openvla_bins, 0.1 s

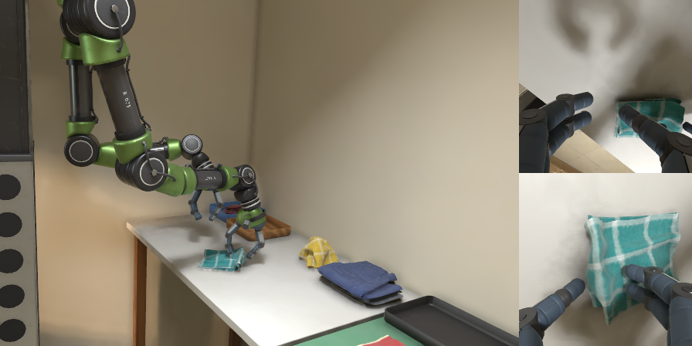R -59 244 1461, -30 93 22, -95 -31 4, 44, tips 0 -31 145, 12 30 147, -12 30 147. L -183 144 1565, -10 99 3, 98 10 -19, 28, tips 0 23 145, 12 -22 146, -12 -22 146. Base. Camera 1376, 6 -98 -20

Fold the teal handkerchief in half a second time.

128 128 128 128 128 128 88 128 128 128 128 128 128 128 128 128 128 128 128 128 128 128 56 128 128 128 128 128 128 128 128 128 128 128 128
